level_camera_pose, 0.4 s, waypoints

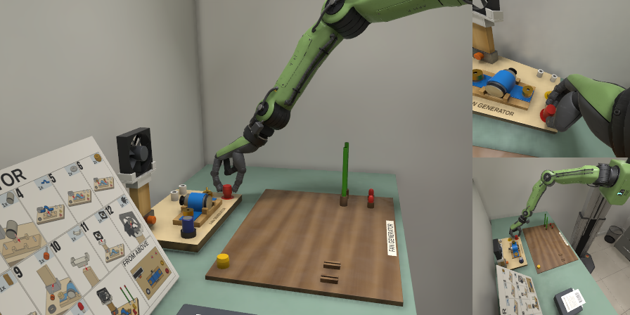R -35 376 1077, -10 98 -19, -88 0 47, 23, tips 9 29 123, 24 66 126, 7 67 125, -10 43 56. Base. Camera 428, -1 27 96, 100 3 0
R491594519490598481412500547023t500500500i500500500m500500500r500500500 B500500500

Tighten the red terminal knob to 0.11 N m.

R491594519500600496400500506033t505493502i500505500m499503500r500497508
